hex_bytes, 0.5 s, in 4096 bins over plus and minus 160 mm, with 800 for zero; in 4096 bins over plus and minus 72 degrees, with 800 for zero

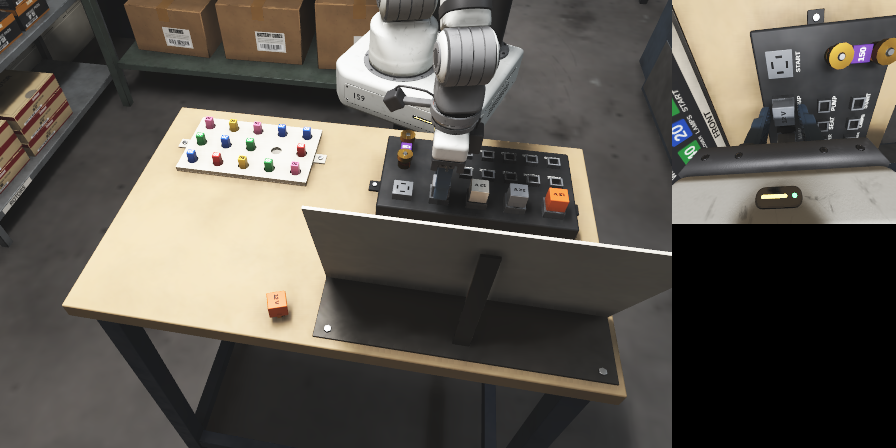R 159 592 591, 0 100 0, 18 0 98, 38. Base. Camera 679, -1 76 65, 100 2 0

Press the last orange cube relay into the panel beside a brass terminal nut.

9027826578008008009F3800800800
